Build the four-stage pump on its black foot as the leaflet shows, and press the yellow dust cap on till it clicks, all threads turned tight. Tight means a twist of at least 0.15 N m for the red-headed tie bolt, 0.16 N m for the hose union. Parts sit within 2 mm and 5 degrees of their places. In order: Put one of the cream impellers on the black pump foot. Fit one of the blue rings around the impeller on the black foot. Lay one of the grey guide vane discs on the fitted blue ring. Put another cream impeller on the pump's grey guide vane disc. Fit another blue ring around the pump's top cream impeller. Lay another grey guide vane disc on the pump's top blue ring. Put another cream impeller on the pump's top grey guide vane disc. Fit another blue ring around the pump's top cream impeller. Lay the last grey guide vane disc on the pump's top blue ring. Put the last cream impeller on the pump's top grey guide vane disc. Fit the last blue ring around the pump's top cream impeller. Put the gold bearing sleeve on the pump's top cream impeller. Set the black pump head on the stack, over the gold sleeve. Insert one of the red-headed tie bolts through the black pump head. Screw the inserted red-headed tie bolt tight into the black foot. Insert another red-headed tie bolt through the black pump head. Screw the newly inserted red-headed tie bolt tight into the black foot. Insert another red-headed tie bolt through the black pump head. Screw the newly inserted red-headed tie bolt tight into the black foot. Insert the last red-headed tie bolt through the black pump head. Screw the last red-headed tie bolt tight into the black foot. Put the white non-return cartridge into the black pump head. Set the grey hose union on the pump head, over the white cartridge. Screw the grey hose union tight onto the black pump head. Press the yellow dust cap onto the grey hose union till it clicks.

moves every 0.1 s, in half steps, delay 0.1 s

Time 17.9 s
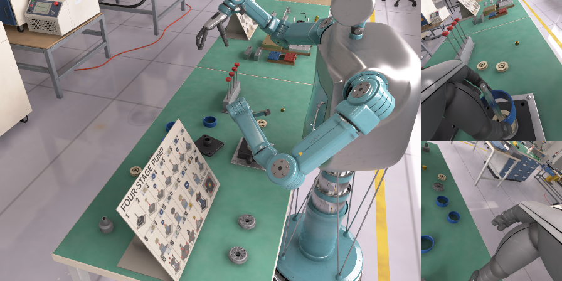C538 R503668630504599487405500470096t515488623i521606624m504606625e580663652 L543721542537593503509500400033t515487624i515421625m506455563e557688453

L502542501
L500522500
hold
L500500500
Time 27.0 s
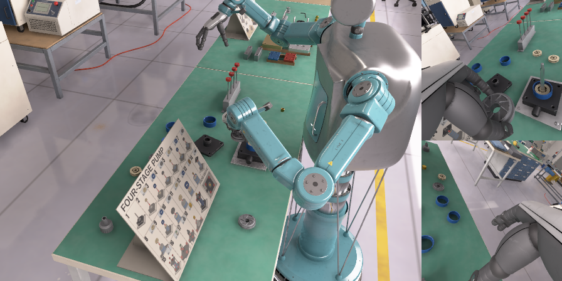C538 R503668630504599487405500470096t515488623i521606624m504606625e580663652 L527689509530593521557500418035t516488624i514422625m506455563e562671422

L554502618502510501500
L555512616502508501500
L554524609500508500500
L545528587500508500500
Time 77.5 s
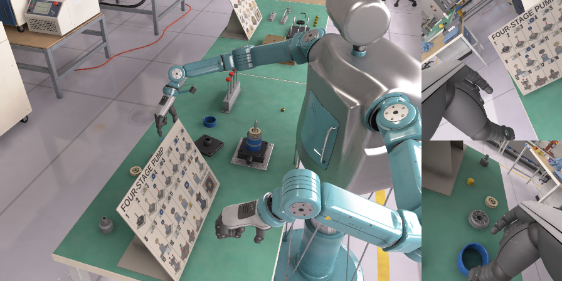C538 R458725557513598488433500426044t515506625i515588626m506543574e534666597 L516668381502599514599500487044t515494624i515413625m506456574e606646367

R500500500
hold
hold
R498526499
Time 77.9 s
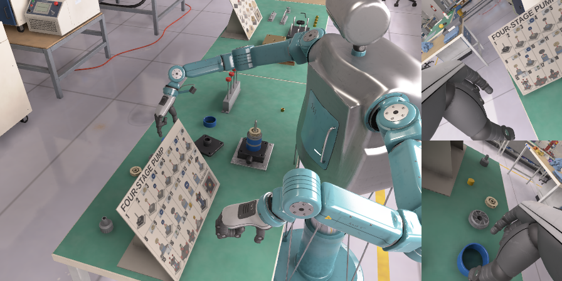C538 R458725557513598488433500426044t515506625i515588626m506543574e534666597 L516668381502599514599500487044t515494624i515413625m506456574e606646367

R496550498
R497556496
R496548498
R500540500
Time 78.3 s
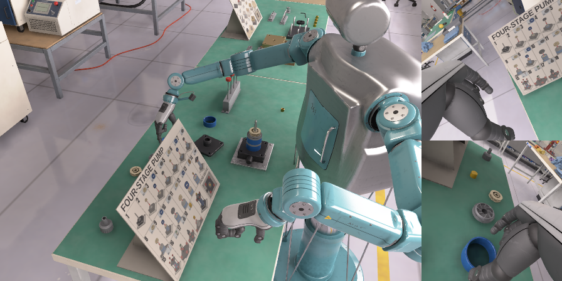C538 R457736557513598488433500426044t515506625i515588626m506543574e533670591 L516668381502599514599500487044t515494624i515413625m506456574e606646367

R500534500
R500520500
hold
R500500500
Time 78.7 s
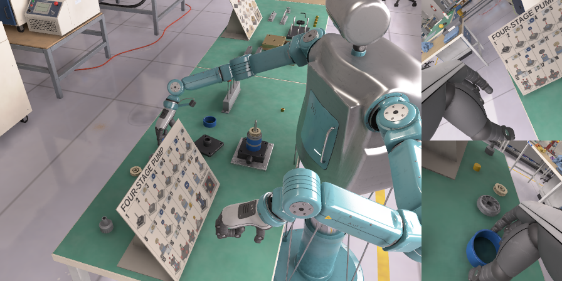C538 R457740557513598488433500426044t515506625i515588626m506543574e532672588 L516668381502599514599500487044t515494624i515413625m506456574e606646367

hold
Rt500502500
Rt500504500i500498500
hold
Rt500504500
Rt500503500i500498500
Rt500503500
Rt500503500i500498500
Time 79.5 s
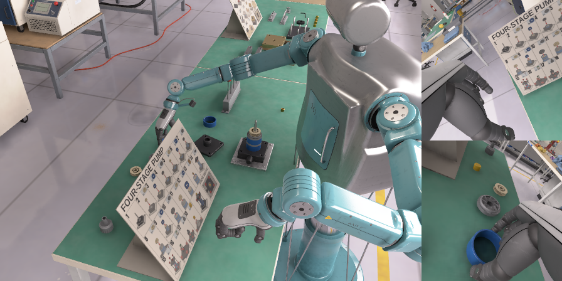C538 R457740557513598488433500426038t515511625i515585626m506543574e532672588 L516668381502599514599500487044t515494624i515413625m506456574e606646367

Rt500503500i500497500
Rt500503500
Rt500499500i500502500
Rt500504500i500497500
R500498500t501511499i501490499m500500497
R500494500t501516498i501484498
R500482500m500500497
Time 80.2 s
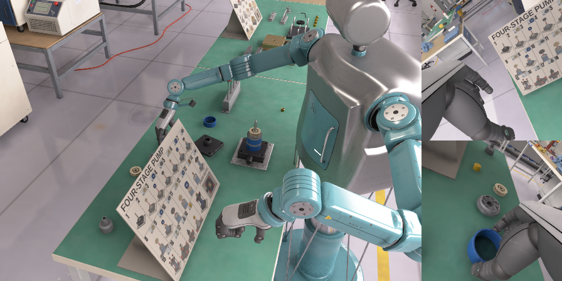C538 R457740557513598488433500426033t515514625i515583626m506543573e532672589 L516668381502599514599500487044t515494624i515413625m506456574e606646367

R500466500t501517497i501484498m500500497
R510442498500494500500m500500497
R522420496500488500500m500500497
R542404493500478500500m500500497e519462559
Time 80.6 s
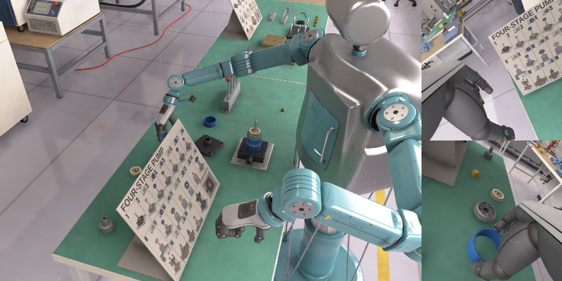C538 R458730556513599489435500424032t515515624i515582625m506543569e535668596 L516668381502599514599500487044t515494624i515413625m506456574e606646367

R559394490498470499500e521456560
R567392488499466497500m500500497
R568390486499464497500
R572392488498464499500
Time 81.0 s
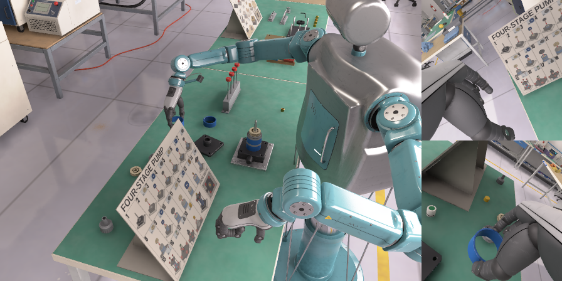C538 R471708554515599492453500412032t515515624i515582625m506543566e539659607 L516668381502599514599500487044t515494624i515413625m506456574e606647367

R577400486498464499500m500501498
R595428482499462497500
R612460479499462497500
R624484479499462497500e541482539
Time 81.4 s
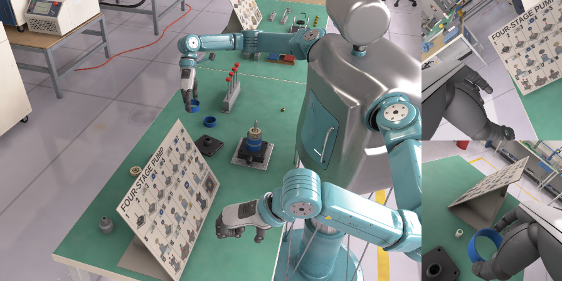C538 R490690551516599497478500402033t515515624i515582625m506544563e545653615 L516668381502599514599500487044t515494624i515413625m506456574e606647367

R629496477499462497500e542480537
R629504477499464497500
R629512477497464496500
R626520478497464496500
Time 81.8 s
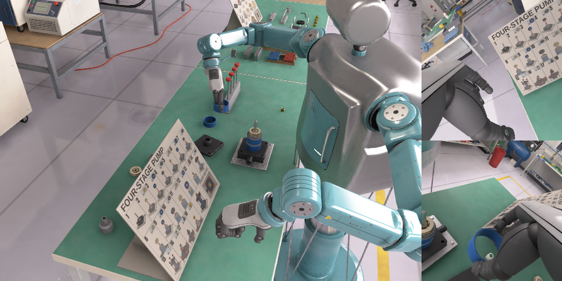C538 R517689546516599502505501400033t515515624i515582625m506544563e553649622 L516668381502599514599500487044t515494624i515413625m506456574e606646367

R622526478499466497500
R600524482499472497500
R570518487498480499500
R538510492498488499500
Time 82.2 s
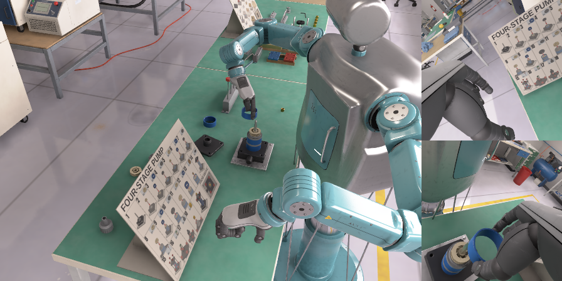C538 R540694542516599505527500404033t515515624i515582625m506544563e557649625 L516668381502599514599500487044t515494624i515413625m506456574e606646367

hold
hold
hold
R499506502
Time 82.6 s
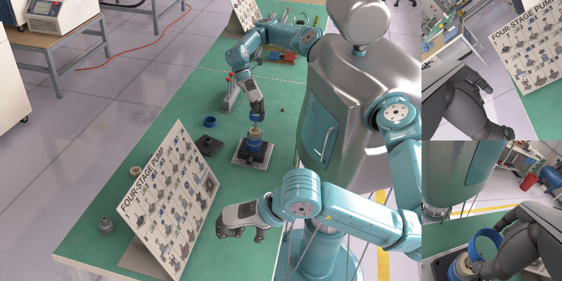C538 R543695542516599505530500405033t515515624i515582625m506544563e557649625 L516668381502599514599500487044t515494624i515413625m506456574e606646367

R499516502
R499526502
R499536502
R499552502
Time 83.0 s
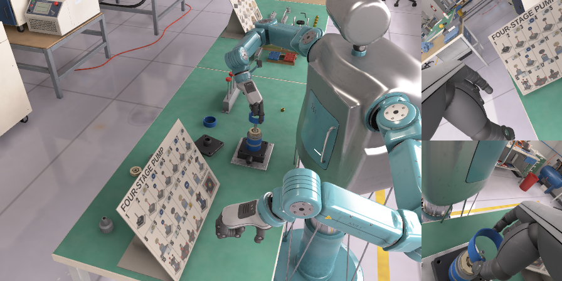C538 R543699542517598505530500405033t515515624i515582625m506544563e558651625 L516668381502599514599500487044t515494624i515413625m506456574e606646367

R502562501
R500556500
R501542498
R500522500
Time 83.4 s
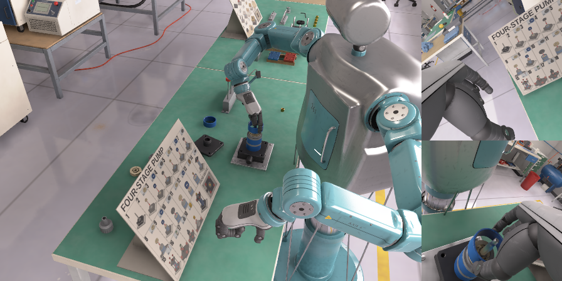C538 R543711542517598505530500405033t515515624i515582625m506544563e558655624 L516668381502599514599500487044t515494624i515413625m506456574e606646367

hold
R500500500
hold
hold
R500504500
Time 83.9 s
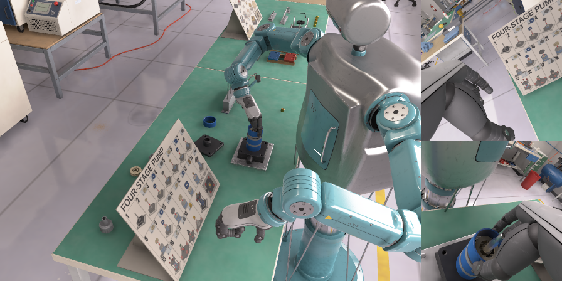C538 R543713542517598505530500405033t515515624i515582625m506544563e558655624 L516668381502599514599500487044t515494624i515413625m506456574e606646367

R497508501
R497508501
R500508500
hold
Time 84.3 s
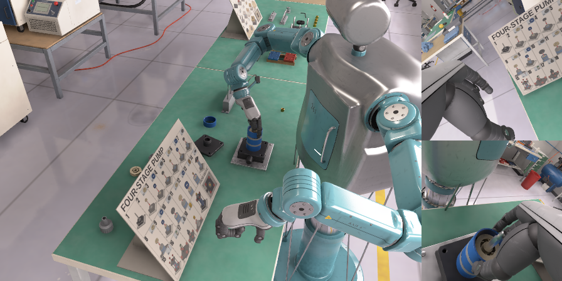C538 R543714542517598505530500405033t515515624i515582625m506544563e558656623 L516668381502599514599500487044t515494624i515413625m506456574e606646367

hold
Rt500516497m500501499
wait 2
R499500502499500502500
R499500502501500503500
R500500500501500503500
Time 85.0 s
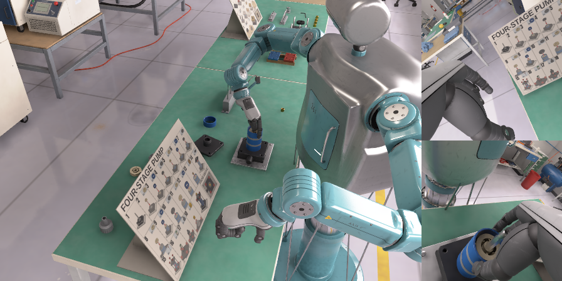C538 R543715543516599505530500405033t515515624i515582625m506545562e559655624 L516668381502599514599500487044t515494624i515413625m506456574e606646367

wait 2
Rt500512499i501488499
Rt500504500i500496500
Rt500499500i500501500
Rt500499500
Rt500499500i500502500
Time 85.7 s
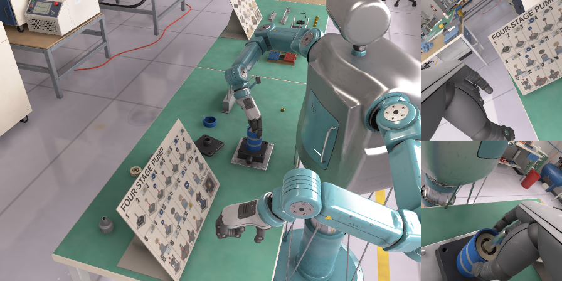C538 R543714542515599505530500405037t515513624i515584625m506545562e559655624 L516668381502599514599500487044t515494624i515413625m506456574e606646367

Rt500498500i500502500
R500498500t500493500i500506500m500499502
R498494499i500505500m500498506
R492482498i500502500m500498507
R480470494i500499500m500499507
R464450488i500498500m500500506
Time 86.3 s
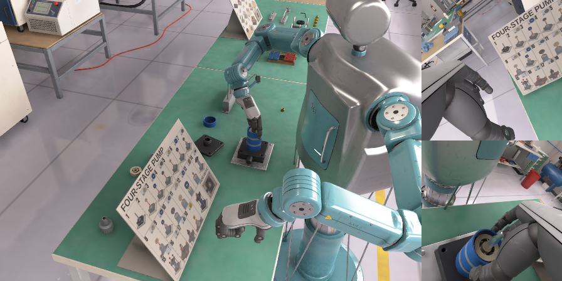C538 R542712542515599505530500405044t515506624i515589625m506543568e557655623 L516668381502599514599500487044t515494624i515413625m506456574e606646367

R444436482e462500478
R427440480500508500500m500500503
R414456480500520500500
R402492485500540500500
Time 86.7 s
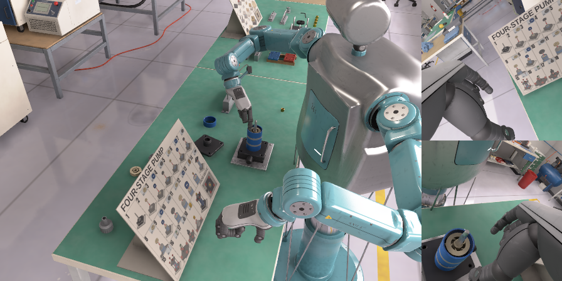C538 R529700538515599504526500403044t515506624i515587625m506543574e549656618 L516668381502599514599500487044t515494624i515413625m506456574e606646367

R394524492500556500500
R392540496500564500500
R390542495500566500500
R390542495499568502500
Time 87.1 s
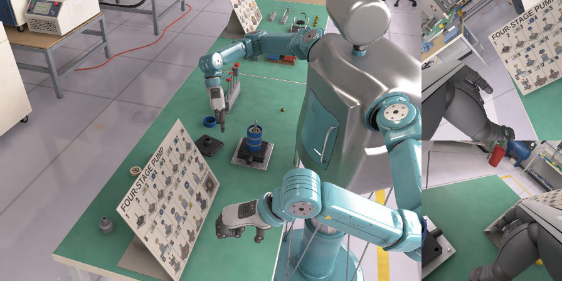C538 R506704536517599498485500401044t515506624i515587625m506543574e546660613 L516668381502599514599500487044t515494624i515413625m506456574e606646367

R389544497501568503500
R390544495501566503500
R390542495499566502500e472518463
R390544495499568502500
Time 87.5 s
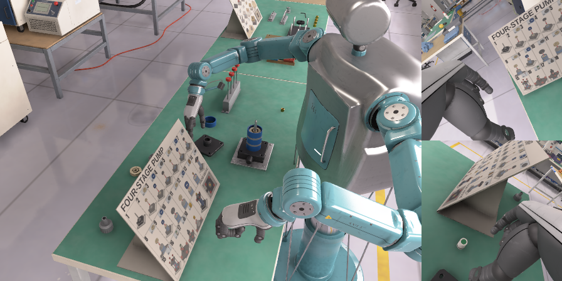C538 R482713535515598490440501420044t515506624i515587625m506543574e541664606 L516668381502599514599500487044t515494624i515413625m506456574e606646367

R390544495501568503500
R391544493501566503500
R395540495501564503500
R414534496501554503500
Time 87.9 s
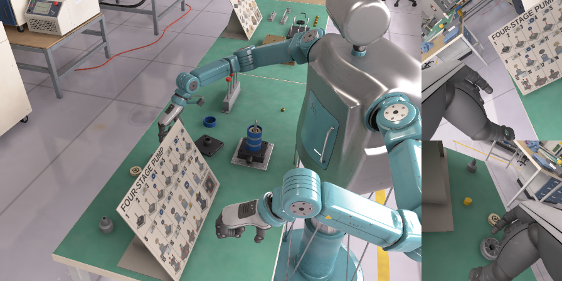C538 R458722533509598484410501457044t515506624i515587625m506543574e533669592 L516668381502599514599500487044t515494624i515413625m506456574e606646367

R439526496501538503500
R467514499501520503500
R488506501503508504500
hold
